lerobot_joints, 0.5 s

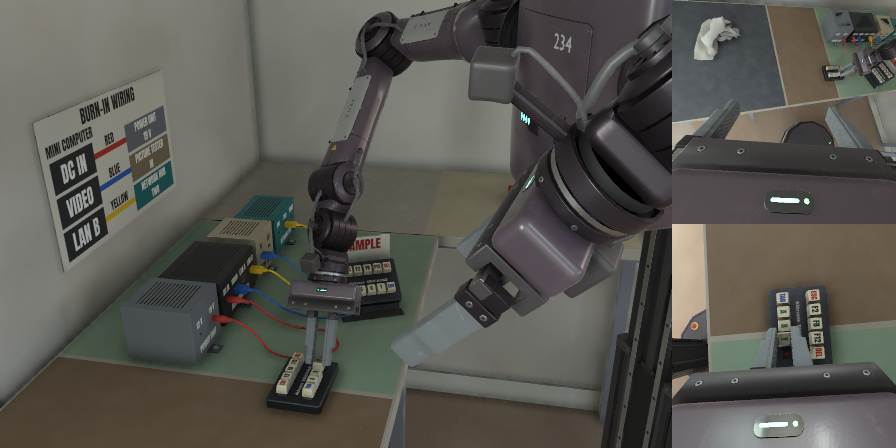R joints 71 66 -122 108 -16 -2 -126, 391 -190 51, 22 50 -84, 91 -41 -1, 17. L joints 69 124 -52 134 -50 41 -88, 362 328 450, 44 -52 -73, -63 -76 16, 110. Torso joints 864. Base. Camera 506 729 687, -15 -90 -40, -98 18 -3
{"right_j1.pos": 71.2, "right_j2.pos": 65.5, "right_j3.pos": -122.2, "right_j4.pos": 107.5, "right_j5.pos": -15.6, "right_j6.pos": -2.3, "right_j7.pos": -125.9, "right_grip.pos": 15, "left_j1.pos": 68.8, "left_j2.pos": 123.6, "left_j3.pos": -51.5, "left_j4.pos": 133.6, "left_j5.pos": -50.5, "left_j6.pos": 40.9, "left_j7.pos": -87.8, "left_grip.pos": 100, "t1.pos": 864.5, "forward.pos": 0.0, "left.pos": 0.0, "turn_left.pos": 0.0}

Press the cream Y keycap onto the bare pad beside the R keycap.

{"right_j1.pos": 68.8, "right_j2.pos": 63.4, "right_j3.pos": -122.3, "right_j4.pos": 104.5, "right_j5.pos": -13.4, "right_j6.pos": -1.8, "right_j7.pos": -126.3, "right_grip.pos": 0, "left_j1.pos": 68.6, "left_j2.pos": 123.3, "left_j3.pos": -51.4, "left_j4.pos": 133.4, "left_j5.pos": -50.5, "left_j6.pos": 40.8, "left_j7.pos": -87.8, "left_grip.pos": 100, "t1.pos": 864.4, "forward.pos": 0.1, "left.pos": 0.1, "turn_left.pos": 0.0}
